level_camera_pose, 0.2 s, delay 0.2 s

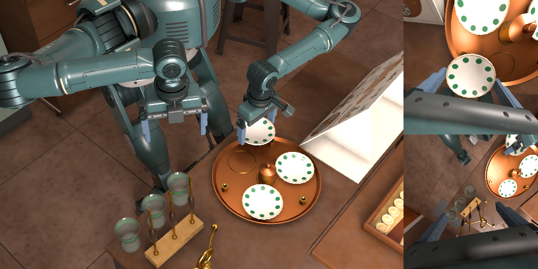R -64 837 708, 0 100 -1, 99 0 17, 110. L 143 1061 905, 0 100 2, -76 1 -65, 104. Base. Camera 1119, -1 77 64, 100 1 0
R484709427500600499599500517110 L536765476500600502424501435104 B500500500

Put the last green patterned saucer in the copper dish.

L527767460500600501423501436101
